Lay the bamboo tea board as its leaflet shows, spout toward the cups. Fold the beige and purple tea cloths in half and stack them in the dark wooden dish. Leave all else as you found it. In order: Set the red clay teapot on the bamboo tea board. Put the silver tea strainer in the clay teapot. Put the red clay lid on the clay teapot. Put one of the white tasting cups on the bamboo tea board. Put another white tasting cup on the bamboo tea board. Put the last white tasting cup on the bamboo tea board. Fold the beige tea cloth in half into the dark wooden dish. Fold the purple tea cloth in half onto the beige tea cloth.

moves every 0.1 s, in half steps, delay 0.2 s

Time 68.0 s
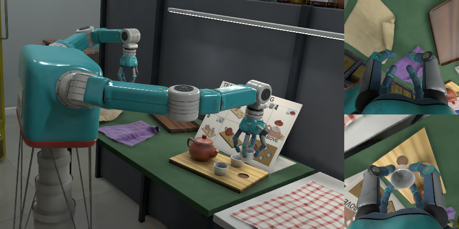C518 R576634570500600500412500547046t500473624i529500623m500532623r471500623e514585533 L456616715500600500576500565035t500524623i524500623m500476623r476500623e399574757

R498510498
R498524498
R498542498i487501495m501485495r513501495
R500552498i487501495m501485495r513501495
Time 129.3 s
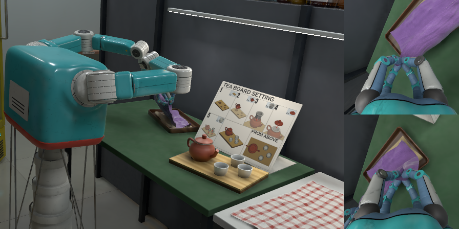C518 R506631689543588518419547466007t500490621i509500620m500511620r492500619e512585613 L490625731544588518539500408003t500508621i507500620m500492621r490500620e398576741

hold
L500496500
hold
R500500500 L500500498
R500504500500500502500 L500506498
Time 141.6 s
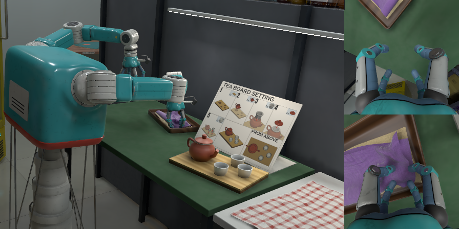C518 R517656689514599501431510428039t500474623i527500623m500526623r474500623e508596616 L461618727513599506539500408072t500543623i543500623m500457623r457500623e385568745

R496446498
R494436495
R482436484
R465436472
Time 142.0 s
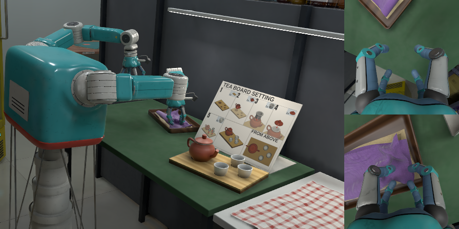C518 R517650688514599500431510428040t500474623i527500623m500527623r473500623e509592616 L461618727513599505539500408072t500543623i543500623m500457623r457500623e385568745

R448438458
R435436449
R430438442
R430438442
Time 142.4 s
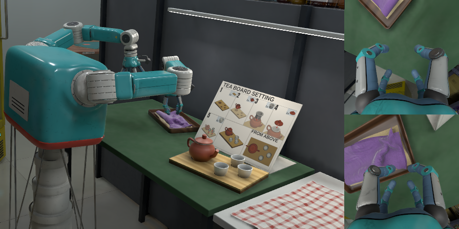C518 R510637683514599501431510428040t500474623i527500623m500527623r473500623e513585611 L461618727513599505539500408072t500543623i543500623m500457623r457500623e385568745

R431440444
R437446451500500500500e508458483
R454460463e502448484
R469472475
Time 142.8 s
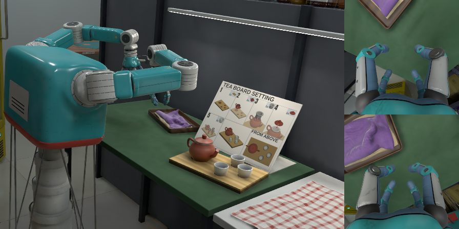C518 R495624671514599501431510428040t500474623i527500623m500527623r473500623e517579605 L461618727513599505539500408072t500543623i543500623m500457623r457500623e385568745

R483484486
hold
hold
hold
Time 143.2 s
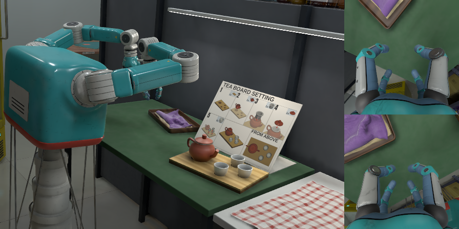C518 R488618665514599501431510428040t500474623i527500623m500527623r473500623e517571603 L461618727513599506539500408072t500543623i543500623m500457623r457500623e385568745

Rt500496500i504500500m500504500r496500500
Rt500487500i513500500m500512500r488500500
Rt500485500i515500500m500515500r485500500
hold
hold
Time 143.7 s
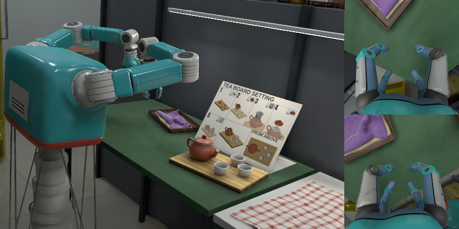C518 R488618665514599500431510428049t500469623i531500623m500531623r469500623e517571603 L461618727513599506539500408072t500543623i543500623m500457623r457500623e385568745

Rt500498500
hold
Ri501500500
hold
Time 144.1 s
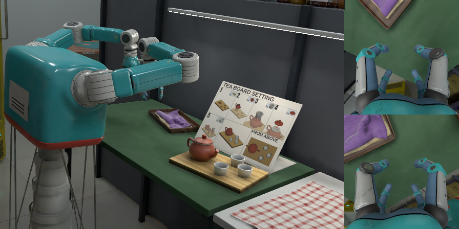C518 R488618665514599500431510428071t500458623i542500623m500542623r458500623e517571603 L461618727513599506539500408072t500543623i543500623m500457623r457500623e385568745

hold
hold
hold
hold
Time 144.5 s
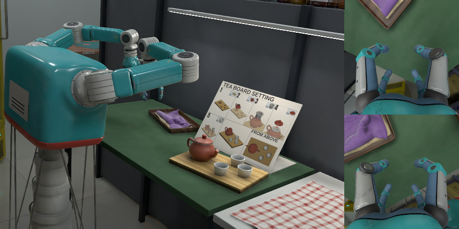C518 R488618665514599500431510428071t500458623i542500623m500542623r458500623e517571603 L461618727513599506539500408072t500543623i543500623m500457623r457500623e385568745

hold
hold
hold
hold
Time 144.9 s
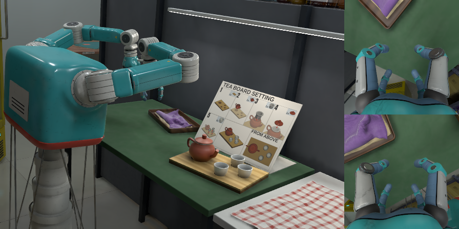C518 R488618665514599500431510428071t500458623i542500623m500542623r458500623e517571603 L461618727513599506539500408072t500543623i543500623m500457623r457500623e385568745

done
